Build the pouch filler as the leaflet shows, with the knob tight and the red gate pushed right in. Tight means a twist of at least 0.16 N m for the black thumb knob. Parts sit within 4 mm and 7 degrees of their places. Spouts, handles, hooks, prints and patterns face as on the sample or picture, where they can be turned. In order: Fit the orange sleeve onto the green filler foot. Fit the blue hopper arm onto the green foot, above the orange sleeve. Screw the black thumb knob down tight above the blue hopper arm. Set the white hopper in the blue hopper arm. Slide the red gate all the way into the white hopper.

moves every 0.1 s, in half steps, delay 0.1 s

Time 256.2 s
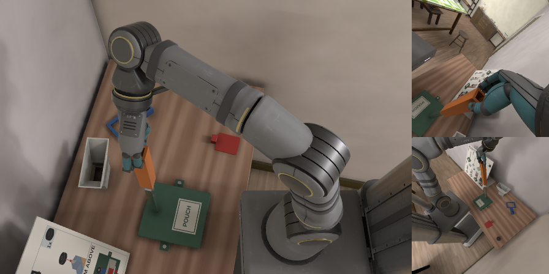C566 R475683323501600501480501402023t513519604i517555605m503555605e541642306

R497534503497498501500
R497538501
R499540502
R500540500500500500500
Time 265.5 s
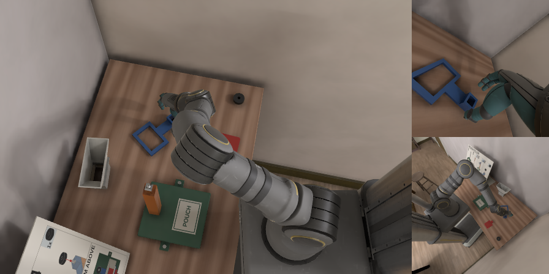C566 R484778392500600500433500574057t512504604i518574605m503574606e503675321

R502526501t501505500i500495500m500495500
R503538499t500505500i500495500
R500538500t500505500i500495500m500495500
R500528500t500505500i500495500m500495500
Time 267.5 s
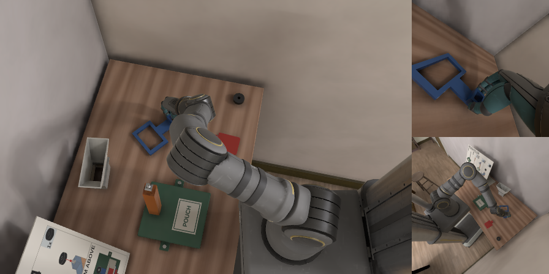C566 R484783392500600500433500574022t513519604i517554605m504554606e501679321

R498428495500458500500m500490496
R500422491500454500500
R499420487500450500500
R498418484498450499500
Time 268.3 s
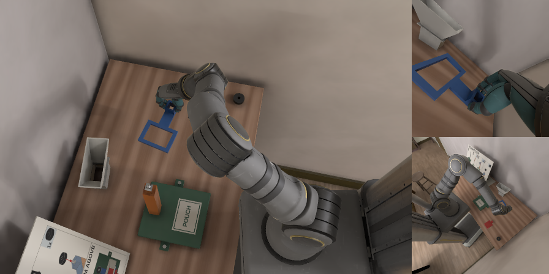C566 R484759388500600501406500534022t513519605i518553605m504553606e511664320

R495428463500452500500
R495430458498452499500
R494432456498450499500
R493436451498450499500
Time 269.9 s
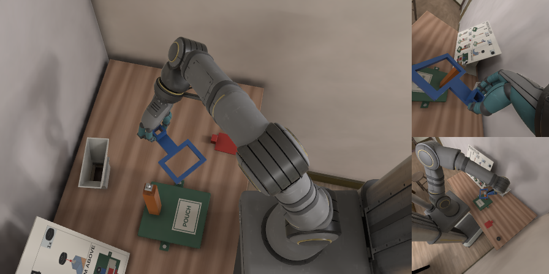C566 R479723351499600501429500430022t513519605i518553605m504553606e529647308

R490484421498450499500
R490488421500452500500
R489492418500452500500t502523493m500492497
R490498421500452500500
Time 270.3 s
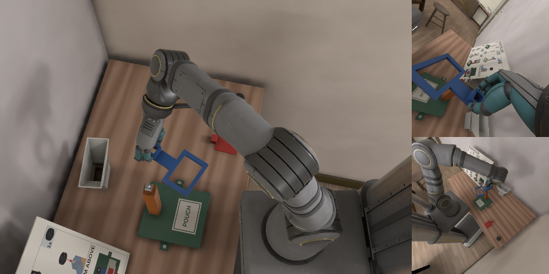C566 R477721338499600500452500412022t513519605i518553605m504553606e532646305

R490502425498454499500
R492506439498462499500
R493510457498472499500e487504485
R496510474500482500500
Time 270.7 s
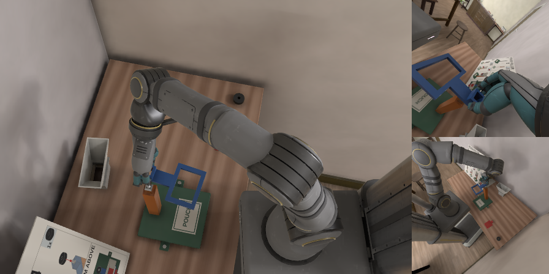C566 R475721326499600500476500403022t514519605i518554605m503553606e532646303

hold
hold
hold
hold
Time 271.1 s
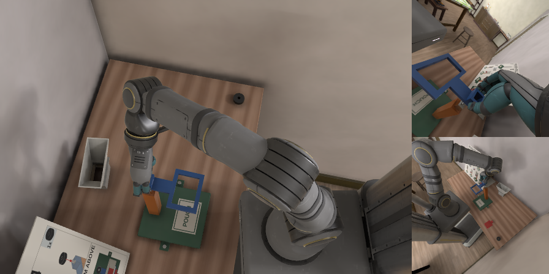C566 R475722323499600500483500401022t514519605i518554605m503553606e531646301

R499508502498500495500
R498516504497498492500
R498526504495498491500
R497534503497498492500
R499538502
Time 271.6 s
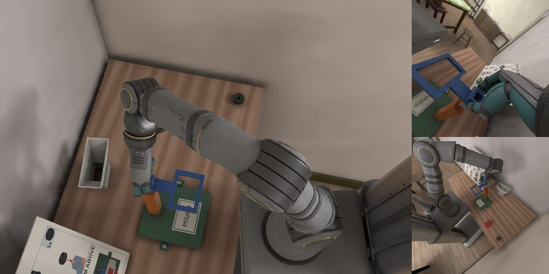C566 R475723323502600499484499401022t514519605i518554605m503553606e528647302

R500540500
R500538500
R500538500
R499534502
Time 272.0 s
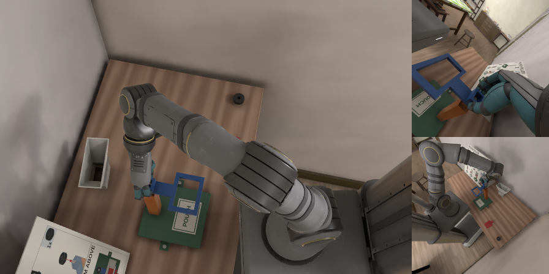C566 R475730323505600498485499401022t514519605i518554605m503553606e524650302

R499530502
R499520502
R500510500
hold
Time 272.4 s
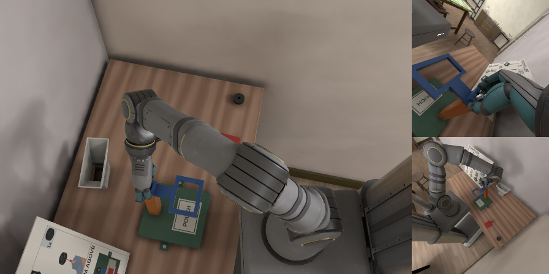C566 R475736323505600498484499401022t514519605i518554605m503553606e521651302

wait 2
Rt500511498i499493498m500496499
Rt500501500i500499500m500499500
Rt500499500i500501500m500501500
Rt500499500i500502500m500502500
Rt500499500i500502500m500503500
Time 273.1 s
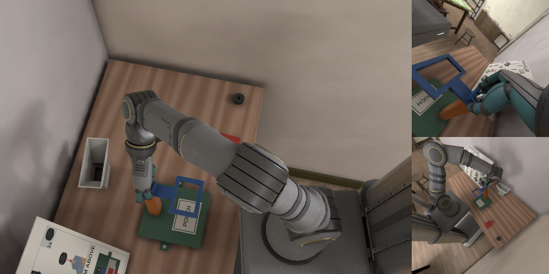C566 R475736323505600498484499401025t514517605i518555606m503555606e521651302

Rt500498500i500503500m500503500
Rt500493499i500509499m500510499
Rt500489499i500514499m500514499
Rt499486500i500517500m500517499
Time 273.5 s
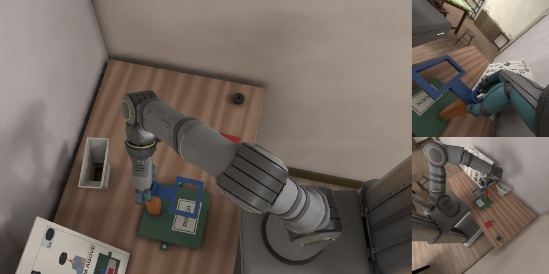C566 R475736323505600498484499401036t513513605i518561605m503561606e521651302

Rt499489500i500514500m500514500
Rt500495500
hold
hold
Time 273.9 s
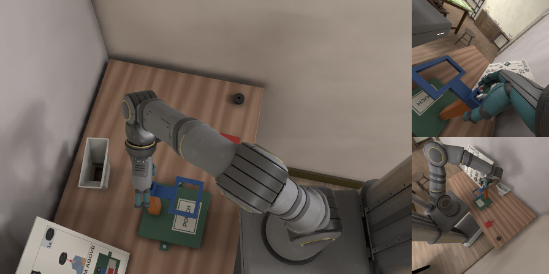C566 R475736323505600498484499401063t513501604i518577605m503578606e521651302

hold
R500494500
R500480500
R499462502
R500444504500502500500
R510442517500510500500e530482501
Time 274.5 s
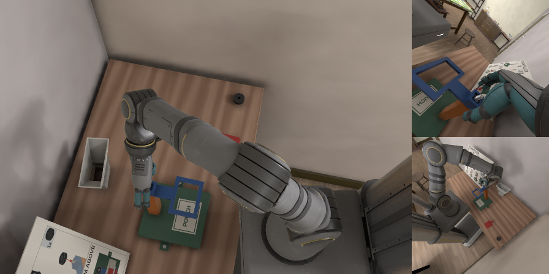C566 R475734323505600498485499401064t513501604i518578605m503578606e523651302

R525456537500522500500e532482506
R539472559499534502500e532484512
R552486576499542502500
R556496586500548500500
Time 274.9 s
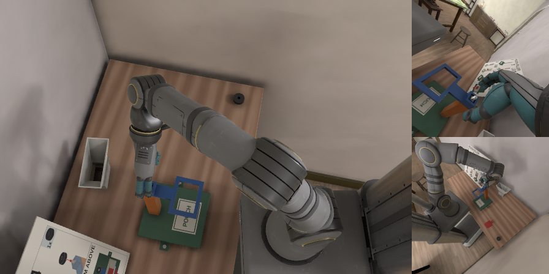C566 R478726328504600498475499403064t513501604i518578605m503578606e528648303

R560502591500550500500
R560506591502550501500
R560508591502550501500
R558510590503550499500
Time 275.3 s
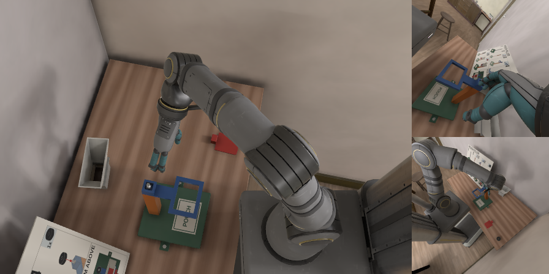C566 R487725342502600497450498414064t513501604i518578605m503578606e532646307

R558512590501550498500
R558516590500550500500
R559520588502550501500e480514530
R559522588502550501500
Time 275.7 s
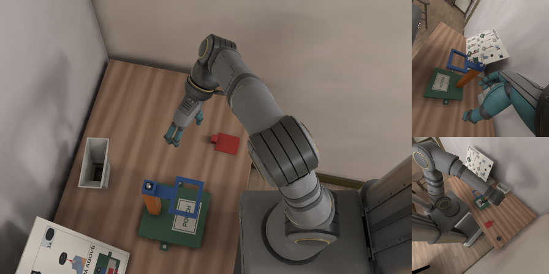C566 R496727355502600497430499429064t513501604i518578605m503578606e532646311

R557526587503550499500
R557528587503550499500
R556532586503550499500
R556536586503550499500
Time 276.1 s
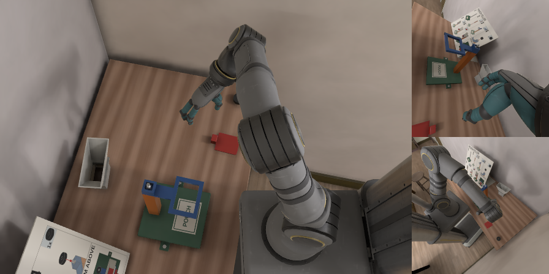C566 R507731371500600497411499454064t513501604i518578605m503578606e528650317

R555540584502550501500
R554544581502548501500
R553548578502550501500e487540558
R551554578503550499500
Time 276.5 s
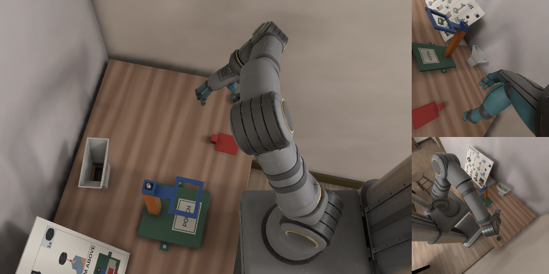C566 R515737383500600497403499478064t513501604i518578605m503578606e526654327

R548560574501550498500
R545566571501550498500
R543572565501550498500
R539578559503550499500
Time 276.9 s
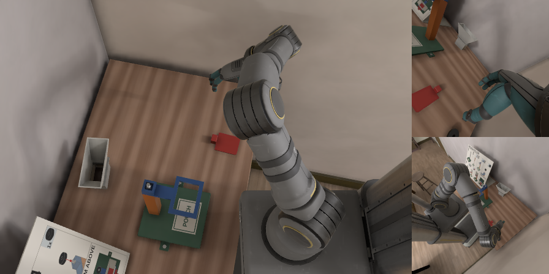C566 R523746395499600498400499505064t513501604i518578605m503578606e525662336

R537584554503550499500
R532590547503550499500
R525596537503550499500e492554538
R518596528503548499500
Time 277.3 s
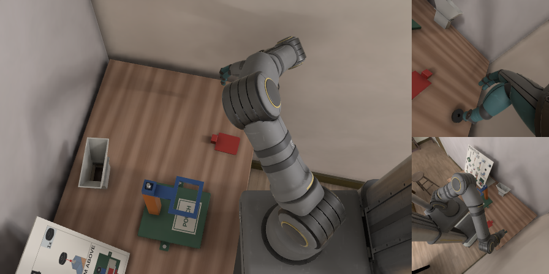C566 R531761406499600498407500536064t513501604i518578605m503578606e525669344

R512592518503546499500
R508578512501538498500
R502560505501530498500
R501540503501518498500
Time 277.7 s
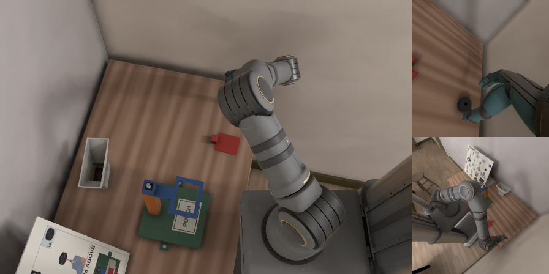C566 R534776410499600499420500559064t513501604i518578605m503578606e524677349

hold
hold
R498500499500502500500
hold
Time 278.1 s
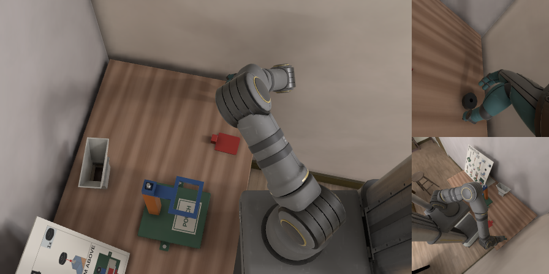C566 R534781411500600500425500566064t513501604i518578605m503578606e523680350

hold
R498510499t500504500i500496500m501498500
R498522499503500499500t500506500i500494500m501495500
R498532499i500494500
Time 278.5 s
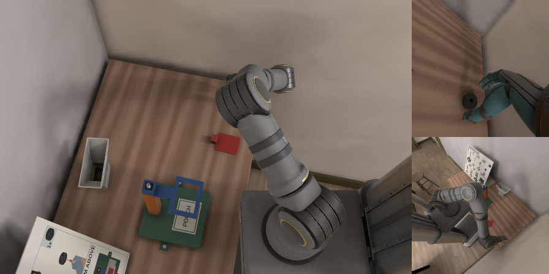C566 R534781411500600499425500566063t513502604i518577605m503578606e523680350

R498532499t499505500i500494500m500495500
R499524497500500500500t499505500i500494500m500495500
Rt500505500i500494500m500495500
Rt500504500i500495500m500495500
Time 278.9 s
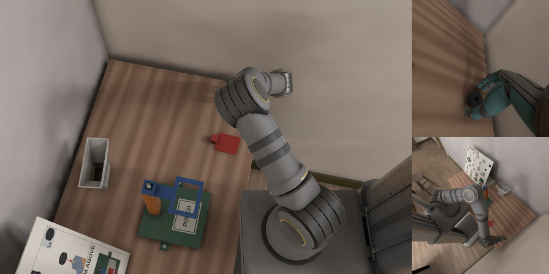C566 R534786411500600500425500566049t513508604i518569605m504571606e523683352

Rt500504500i500495500m500495500
Rt500504500i500495500m500495499
Rt500504500i500496500m500494499
Rt500504500i500496500m500495500
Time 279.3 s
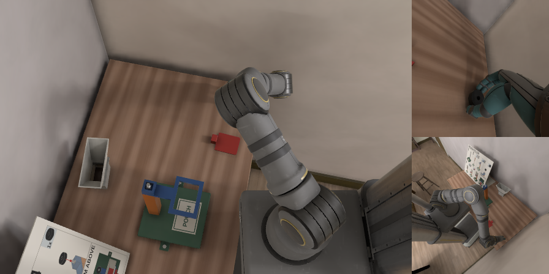C566 R534787410500600500425500566038t513513604i518563605m504565605e523684352

Rt500504500i500496500m500496500
Rt500504500i500496500m500496500
Rt500499500i500501500m500495500
Rt500501500i499500500m499500500
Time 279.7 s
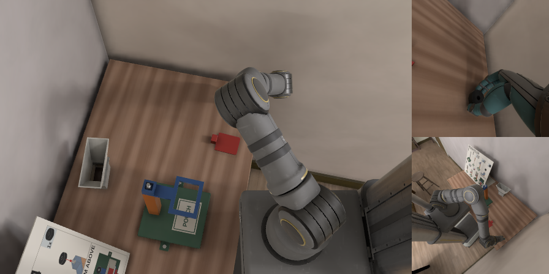C566 R534787410500600500425500566030t513516605i518559605m504560605e523684352

Rt500507499i500497499m500500499
R498492499t501513498i500493499m500499499
R498480499t501510498m500497499
R499458497500492500500t501510498i500493499m500496499
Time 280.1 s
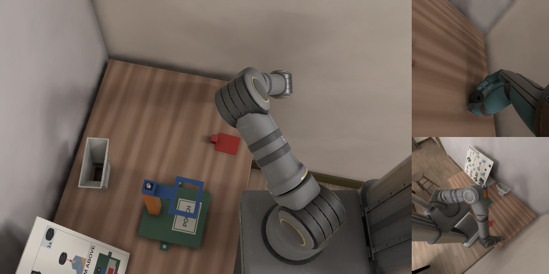C566 R534787410500600500425500566029t513517605i518559605m503560605e523683352

R500436496500480500500m500495499
R503414488500468500500i499493498
R505400478500458500500
R506392463500452500500t501511498i499492498e510442467
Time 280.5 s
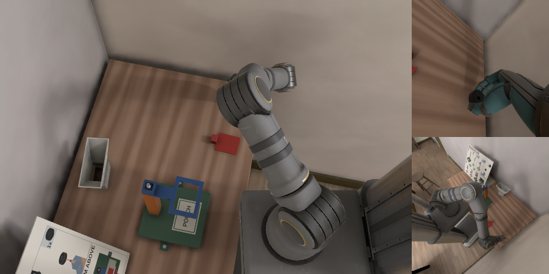C566 R534778410500600500420500560028t513518604i518558605m503560605e524678349

R507392450500450500500t501513497
R505398439500450500500t501514497i500491498
R505404430498450499500
R502410422498450499500m500495499
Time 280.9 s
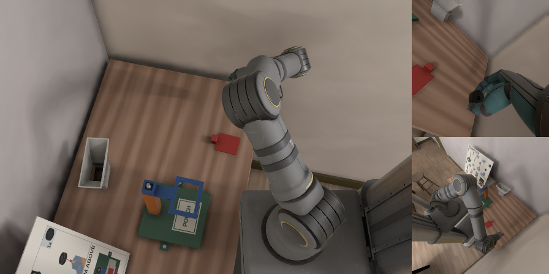C566 R535761403500600501407499536027t513518604i518558605m503559605e525668343

R499416414498450499500
R493422407498450499500e515442432
R489428403497450501500e518444427
R483432400497450501500e523444420
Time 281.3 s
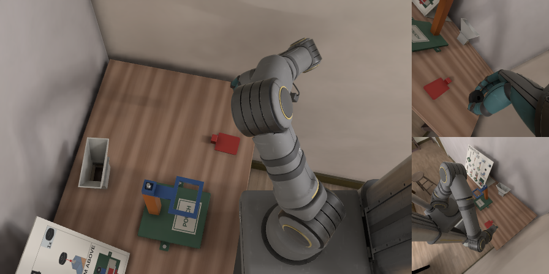C566 R535747390500600501400500509027t513518604i518558605m503559605e528657333

R478438398499450502500e537444413
R472444397500450500500e548446408
R465448397500450500500e564450406
R458454398498450499500e561460409
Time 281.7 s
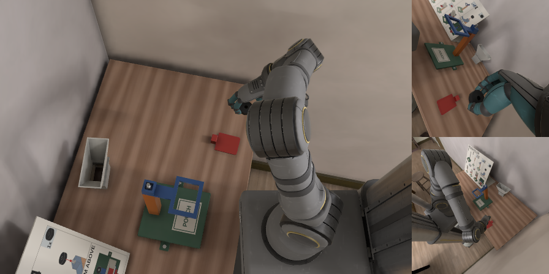C566 R532736374499600501402499481027t513518604i518558605m503559605e533648319

R450458396498450499500e520480412
R442464399497450501500e477502415
R434466403498450499500
R428470406498450499500
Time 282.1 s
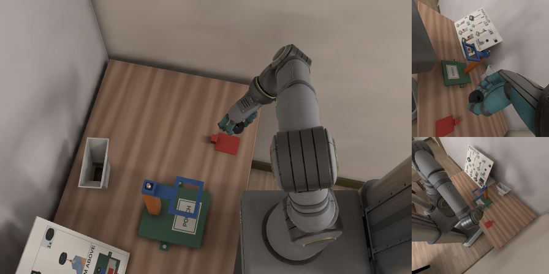C566 R525729357499600501411500455027t513518604i518558605m503559605e538643304

R422474410498450499500
R417478417499450502500
R411482420499450502500
R406486427499450502500
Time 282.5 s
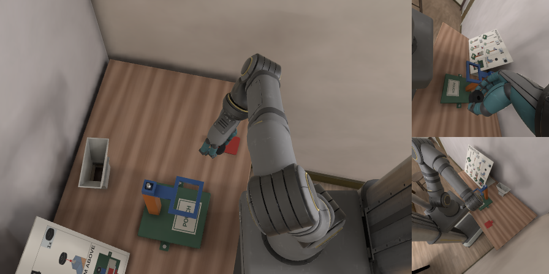C566 R513724343500600500427500432027t513518604i518558605m503559605e531647291

R401490433497450501500
R397494441497450501500e492502499
R393496445497450501500e481506509
R393500454499452502500e464516512
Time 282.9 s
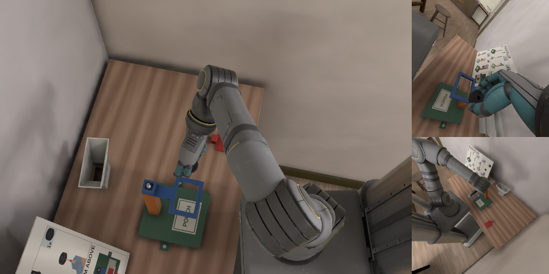C566 R497722331500600500449500414027t513518604i518558605m503559605e531648286

R396504462499456502500e452524514
R413508474499464502500e449528512
R435510484499472502500
R460510491499482502500
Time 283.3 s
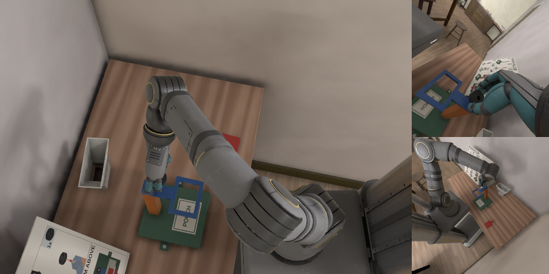C566 R480723324500600499473499404027t513518604i518558605m503559605e524651288

R479506497
hold
R497500501
hold
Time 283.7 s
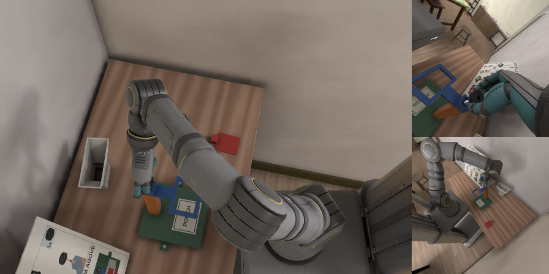C566 R475724323499600499481499402027t513518604i518557605m503559605e520654289

hold
R502506501t500513497i499491498m501495498
R504514502497500501500
R505520504
R503522503
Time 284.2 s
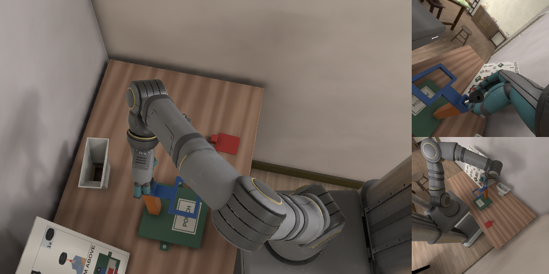C566 R475725323499600499481499402027t512518604i518557605m504559605e520654289

R501522503
R500520500500502500500
R500514500500516500500
R500506500500530500500e510494487
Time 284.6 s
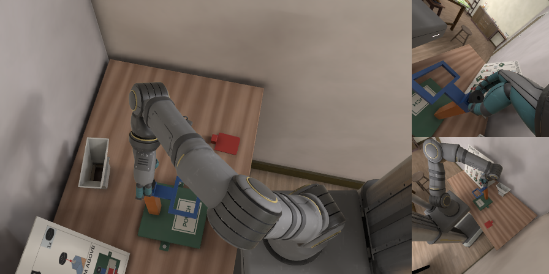C566 R476729323499600498481498402027t512518604i518557605m504559605e518655290

R498502499500544500500
R498502499501548498500
R498502499500550500500
R498502499500548500500
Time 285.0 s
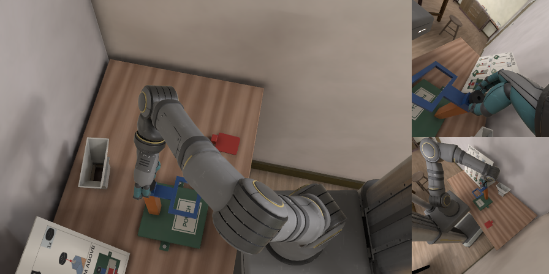C566 R476729323498600498465498406027t511518604i518557605m504559605e521653288

R497502501500534500500t503514497i499492498
R499502502500520500500
hold
R499502502
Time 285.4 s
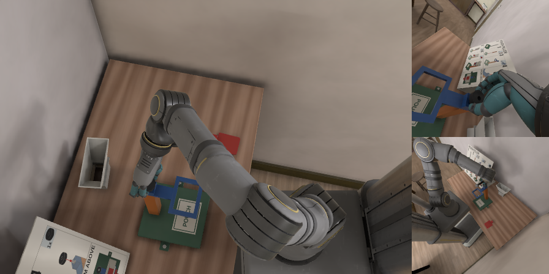C566 R475729323498600499443498418027t512518604i517557605m504559605e525651286

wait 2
Rt501507499i500496499m500498499
Rt499500500i500499500m500499500
Rt500499500i500501500m500501500
Rt500498500i500501500m500502500
